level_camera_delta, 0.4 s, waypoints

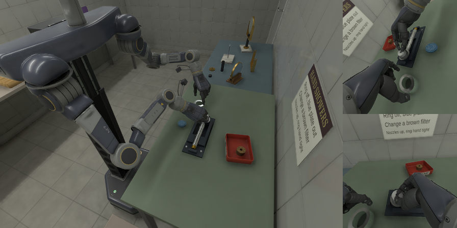R 125 622 642, 41 77 50, 78 -1 -63, 0, tips 15 35 124, 16 56 125, 6 44 74, -10 40 66, -21 39 59. L 123 628 775, 0 100 0, -41 0 91, 51, tips 15 -2 124, 15 -92 126, 7 -44 74, -10 -41 66, -22 -39 59. Base. Camera 702, -4 69 72, 100 6 0

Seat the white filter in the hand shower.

R499515500500500500503t500499501i500503501m500500501r500500501l500500500 L500500500500500500501t500500500i500500500m500500500r500500500l501500499 B500500500
